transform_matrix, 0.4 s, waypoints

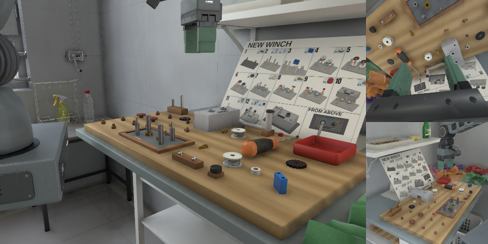R 482 -3 236, 0 0 -100, -2 100 0, 62. Camera 234 -589 219, 33 92 -24, 94 -34 0
matrix: -1.000 -0.018 0.000 0.482 -0.018 1.000 -0.005 -0.003 0.000 -0.005 -1.000 0.236; gripper: 0.062

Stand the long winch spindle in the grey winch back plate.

matrix: -0.999 -0.043 -0.003 0.505 -0.043 0.999 -0.001 0.111 0.003 -0.001 -1.000 0.188; gripper: 0.047
